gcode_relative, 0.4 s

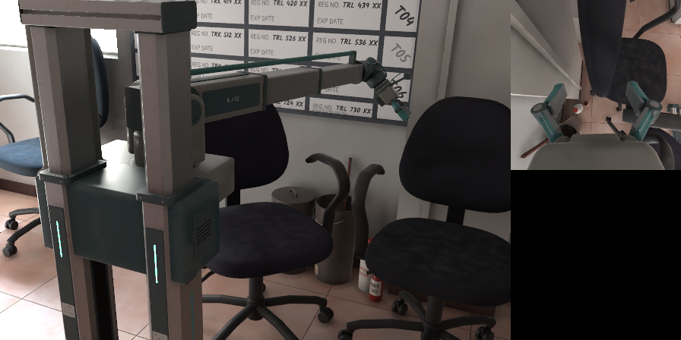R 1014 -409 824, 0 -70 -71, -99 -8 8, 96. Base. Camera -913 -649 1282, 86 38 -34, 41 -91 1

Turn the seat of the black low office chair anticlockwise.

G91 G1 X-6.1 Y-33.1 Z-35.7 A0.4 B0.3 C0.0 S96.0
